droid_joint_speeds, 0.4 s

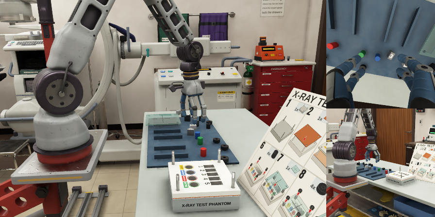R joints -26 25 119 -1 33 -77, 712 212 102, 6 2 -100, -25 97 0, 84, tips 18 -52 147, 18 47 147, -18 46 147, -18 -47 147. Torso joints 425. Base. Camera 540 -774 405, 5 96 -26, 100 -6 -3

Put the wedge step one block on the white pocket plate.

[-0.16, 0.15, -0.19, -0.22, 0.09, 1.97, 0.56, 0.000, 0.026, 0.000, 0.000, -0.034, 0.000, 0.000, -0.036, 0.000, 0.000, 0.033, 0.000, 0.000, 0.000, 0.000, 0.000]
